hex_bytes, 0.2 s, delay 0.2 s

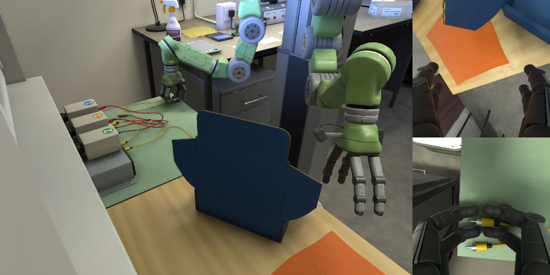R -163 616 1230, 0 100 0, -74 0 -67, 3, tips 18 -10 130, 18 9 130, -18 10 131, -18 -9 130. L 290 444 452, -4 94 -34, -3 34 94, 126, tips 18 74 147, 18 -74 147, -18 -74 147, -18 74 147. Base. Camera 619, -1 55 83, 100 2 0

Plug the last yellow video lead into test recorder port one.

7F5807793800800800F94800800800800800800800800800800800800800800800800800800000800800800800800800800800800800800800800800800
